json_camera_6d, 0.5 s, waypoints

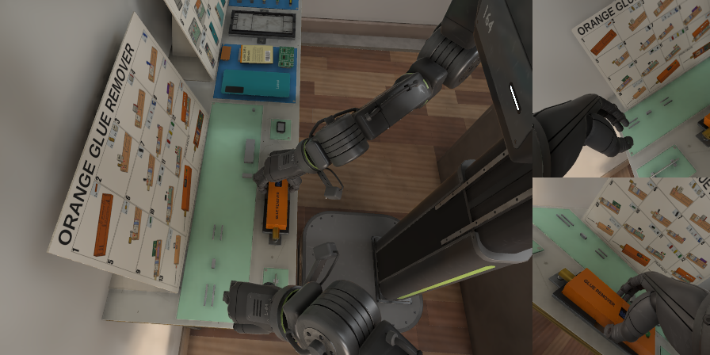R 25 22 717, -2 45 89, -100 -6 1, 45, tips 12 10 104, 19 69 105, 5 68 105, -8 34 55, -18 33 49. L -21 180 535, -1 25 97, 100 7 0, 15, tips 13 -26 104, 20 -53 105, 6 -53 105, -8 -34 55, -18 -33 50. Base. Camera 687, 2 -45 -89
{"right": {"position": [0.025, 0.022, 0.717], "rotation": [-0.060, 0.891, -0.449, -0.998, -0.062, 0.009], "gripper": 0.045, "thumb": [0.012, 0.010, 0.104], "index": [0.019, 0.069, 0.105], "middle": [0.005, 0.068, 0.105], "ring": [-0.008, 0.034, 0.055], "little": [-0.018, 0.033, 0.049]}, "left": {"position": [-0.021, 0.180, 0.535], "rotation": [0.066, -0.965, 0.253, 0.998, 0.067, -0.005], "gripper": 0.015, "thumb": [0.013, -0.026, 0.104], "index": [0.020, -0.053, 0.105], "middle": [0.006, -0.053, 0.105], "ring": [-0.008, -0.034, 0.055], "little": [-0.018, -0.033, 0.050]}, "base": [0.000, 0.000, 0.000]}

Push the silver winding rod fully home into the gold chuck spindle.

{"right": {"position": [0.024, 0.023, 0.717], "rotation": [-0.060, 0.889, -0.454, -0.998, -0.064, 0.005], "gripper": 0.046, "thumb": [0.012, 0.010, 0.104], "index": [0.019, 0.069, 0.105], "middle": [0.005, 0.068, 0.105], "ring": [-0.008, 0.034, 0.055], "little": [-0.018, 0.033, 0.049]}, "left": {"position": [-0.021, 0.181, 0.535], "rotation": [0.074, -0.964, 0.256, 0.997, 0.074, -0.006], "gripper": 0.060, "thumb": [0.012, 0.011, 0.103], "index": [0.014, -0.089, 0.104], "middle": [0.005, -0.037, 0.065], "ring": [-0.008, -0.034, 0.055], "little": [-0.017, -0.033, 0.050]}, "base": [0.000, 0.000, 0.000]}
